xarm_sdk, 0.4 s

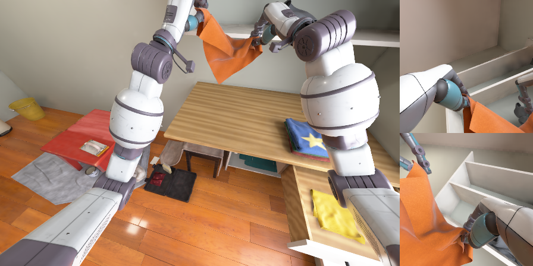R 850 -213 1238, 77 20 -60, 59 15 80, 0, tips 21 44 154, 29 62 155, 6 59 153. L 800 -10 1320, 85 -52 -8, -7 3 -100, 0, tips 22 -50 154, 25 -68 156, 6 -57 153. Base. Head 0 46. Camera 228 -1 1352, 69 0 -72, 0 -100 0
right.set_servo_cartesian([850.2, -213.4, 1238.1, 127.2, -0.3, 104.3])
right.set_gripper_position(0)
right.move_thumb(20.5, 44.0, 153.9)
right.move_index(29.0, 61.8, 154.6)
right.move_middle(5.7, 58.9, 153.3)
left.set_servo_cartesian([800.4, -10.2, 1319.8, -94.4, -0.9, -121.5])
left.set_gripper_position(0)
left.move_thumb(22.5, -50.2, 154.2)
left.move_index(24.6, -68.3, 155.5)
left.move_middle(5.5, -56.7, 152.6)
base.move(0.0, 0.0, 0.0)
head.move(0.0, 46.1)

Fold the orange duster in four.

right.set_servo_cartesian([849.8, -183.2, 1211.7, 122.4, -0.3, 103.5])
right.set_gripper_position(2)
right.move_thumb(24.7, 77.6, 140.1)
right.move_index(27.9, 40.7, 144.9)
right.move_middle(6.8, 50.8, 148.8)
left.set_servo_cartesian([807.2, -1.6, 1352.6, -100.2, -0.9, -115.7])
left.move_thumb(24.6, -83.1, 139.8)
left.move_index(29.0, -44.0, 145.5)
left.move_middle(6.8, -50.7, 148.7)
base.move(0.0, -0.1, 0.0)
